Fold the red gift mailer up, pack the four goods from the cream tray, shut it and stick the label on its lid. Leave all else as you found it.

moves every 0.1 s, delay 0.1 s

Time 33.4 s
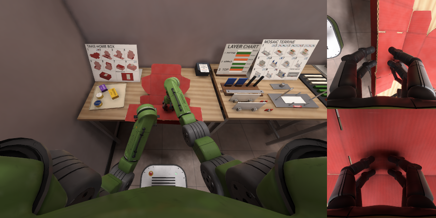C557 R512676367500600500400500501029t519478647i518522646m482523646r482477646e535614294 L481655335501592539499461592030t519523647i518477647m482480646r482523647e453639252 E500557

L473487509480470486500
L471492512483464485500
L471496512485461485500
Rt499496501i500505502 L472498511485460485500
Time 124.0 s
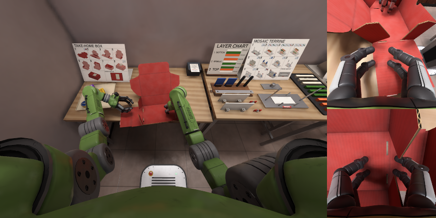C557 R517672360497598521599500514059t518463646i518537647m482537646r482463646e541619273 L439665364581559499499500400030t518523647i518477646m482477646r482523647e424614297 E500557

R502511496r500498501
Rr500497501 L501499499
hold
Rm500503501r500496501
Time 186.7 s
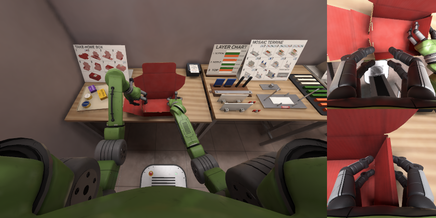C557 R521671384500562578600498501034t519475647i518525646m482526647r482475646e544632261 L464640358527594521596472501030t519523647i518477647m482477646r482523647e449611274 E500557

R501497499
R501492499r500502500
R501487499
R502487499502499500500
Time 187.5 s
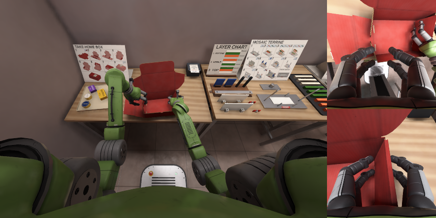C557 R522667384497560580600499504034t519475647i518525646m482526647r482475647e545632259 L464640357527594521596472501030t519523647i518477647m482477646r482523647e449611273 E500557

Rm500498499
R500499499
hold
R500500499500500501500m500497500 L503500500500502501500
L514506506498513506500
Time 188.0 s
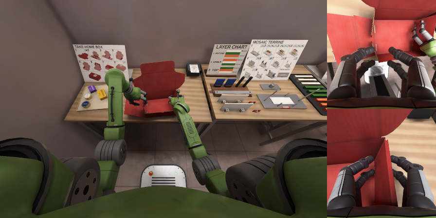C557 R523666384497560580600499504034t519475647i518525646m482526647r482475647e545632259 L464640357527594521596472501030t519523647i518477647m482477646r482523647e449611273 E500557

L526513513496524511500
Rm500496499 L532519517496529512500
L532524516497528512500
L528529513497524511500
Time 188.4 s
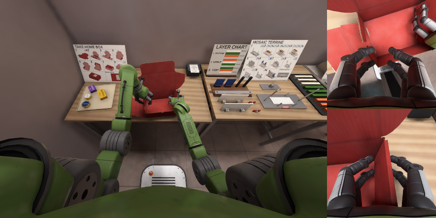C557 R523667384497560580600500504034t519475647i518525646m482526647r482475647e545632260 L473645362519598509595484472030t519523647i518477647m482477646r482523647e454609283 E500557

R500498498e500499500 L523534509498520509500e517512520
L518536506499516506500
L513536504500512505500
L507533502
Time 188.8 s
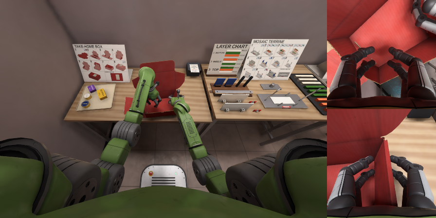C557 R523666384497560580600500504034t519475647i518525646m482525647r482475647e545630259 L483659367507600500583495444030t519523647i518477647m482477646r482523647e461611292 E500557

L502529500501502500500
L499522499
L499515499
Rr500502499 L500511499
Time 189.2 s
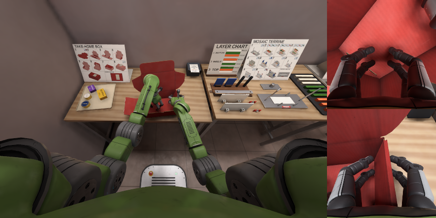C557 R523666384497560580600500504034t519475647i518525646m482525647r482475647e545630259 L485672367504600500580497439030t519523647i518477647m482477646r482523647e462615293 E500557

L500510499
L500508498
Rm500496499
Rr500501500
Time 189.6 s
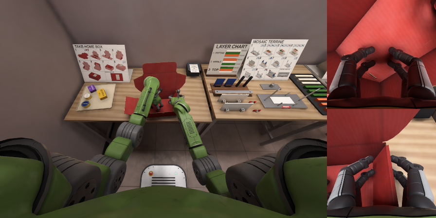C557 R523666384496560580600500504035t519475647i518526647m482526647r482476646e545631260 L484675368504600501580497440030t519523646i518477646m482477645r482523646e462617293 E500557

Rm500495499 Lm500499502
Rt500503500m500497499r500499500
R501500500500499500500t500505500i500499500m500499499
R502501500500498500500t500505500i500499500m500499500
R503501501500498500500t500505500i500500499 Lm500499502
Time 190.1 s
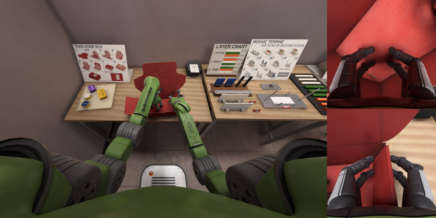C557 R523666384496560580600500505031t519479647i518526647m482526646r482474646e545631260 L485675368504600501580498440030t519523646i518477646m482478646r482523646e462616294 E500557

R503502501500498500500t500505500i500501500m500500501r500500501
R504502501500498499500t500505500i500501500m500501500 Lm500498502
R504502500500498499500t500505500 Lm500498503
Rt500505500
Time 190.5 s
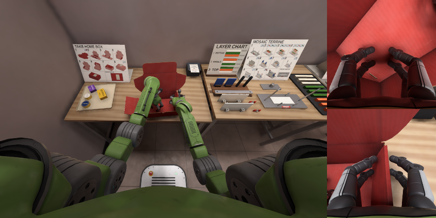C557 R524666385493560580600500508025t519485647i518526646m482526647r482472647e546631260 L485675369504600501580498440030t519523646i518477646m482478646r482523646e463616294 E500557

Rt500505500r500501499
Rt500508496i500487496m500486496r500515495 Lm500497503
Rt500516491i500474491m500473490r500528489
Rt500523486i500466484m500465483r500537483 Lm500496503
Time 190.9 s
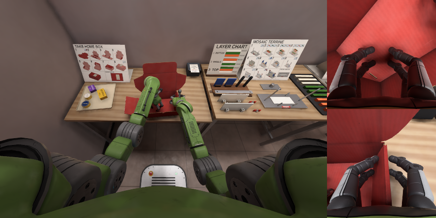C557 R525667385493560580600500509016t519489646i518521645m482521645r482476646e546631260 L485674369503600501580498440030t519523646i518477647m482479646r482523647e463616294 E500557

R501499500t500517490i500475489m500475488r500526489 Lm500495503
Rt500512494i500483493m500483493r500516494 Lm500494503
Ri500484494r500515495
Lm500494503
Lm500493503
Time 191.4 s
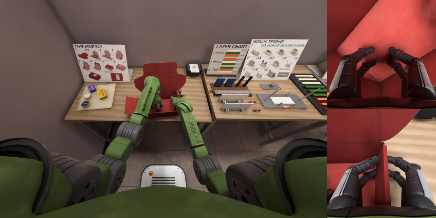C557 R525667385493560579600499509010t519491644i518517644m482517644r482482645e546631260 L485674368503600501580498440030t519523646i518477647m482479646r482523647e463616294 E500557

hold
hold
Lm500492503
R500498500
hold
hold
Lm500491502
hold
hold
Lm500491503
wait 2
R501498500t500516492i500478490m500477490r500521491
R501497500t500517491i500476489m500476489r500522490
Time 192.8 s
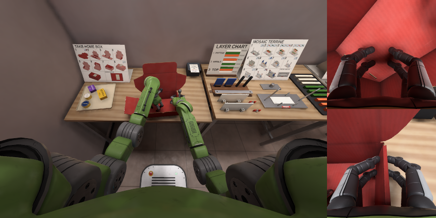C557 R525667385493560579600500509010t519491644i518517644m482517644r482482645e546631260 L485674368503600501580498440030t519523646i518477647m482478646r482523646e463616294 E500557

R501497500t500518490i500474487m500474487r500525489 Lm500491504
Rt500521488i500471485m500471484r500528486
Rt500524485i500468481m500467481r500532483 Lm500490504
Rt500525484i500467480m500466479r500533482
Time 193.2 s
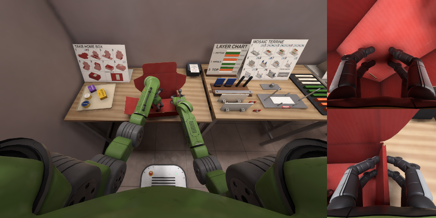C557 R525666385493560579600499509009t519491645i518516644m482516644r482483645e546631260 L485674368504600501580498440030t519523646i518477647m482478646r482523647e463616294 E500557

Ri500467480
hold
Lm500489504
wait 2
R501497500500499504500 L499508498
R502497500500499507500 Lm500488504
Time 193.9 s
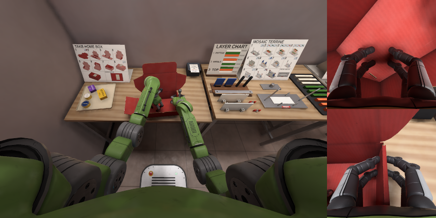C557 R525666385494561579600499509008t519492644i518515643m482515644r482484644e546631260 L485674368503600501580498440030t519523646i518477647m482478646r482523647e463616294 E500557

R502496500500500508500 L499509497
R502495500501500508500i500468481r500530483 L499510497
R502495500501499507500 Lm500487504
R502495501501500506500 Lm500486504
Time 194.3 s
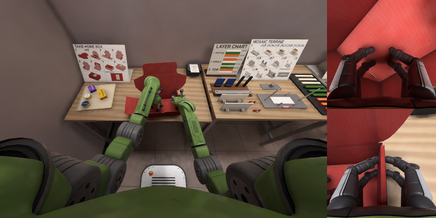C557 R526666385488561578599508509007t518490645i518514643m482516644r482485644e546630260 L485674369503600501580498440030t519523646i518477647m482479646r482523647e463616294 E500557

R501495501501500505500t501527483i500471482r500529484
R501496501501500503500 Lm500485504
hold
Ri500472484
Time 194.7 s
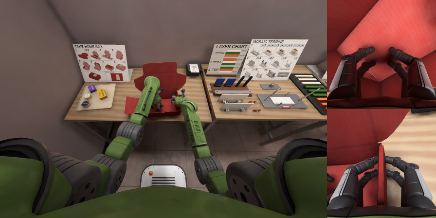C557 R526666385484561578599513510007t518489645i518512642m482516643r482485644e547630260 L485674369503600501580498440030t519523646i518477647m482479646r482523646e463616294 E500557

Lm500484504
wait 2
R500497501501501500500 Lm500483504
R499499501501501498500
R498500501501501497500
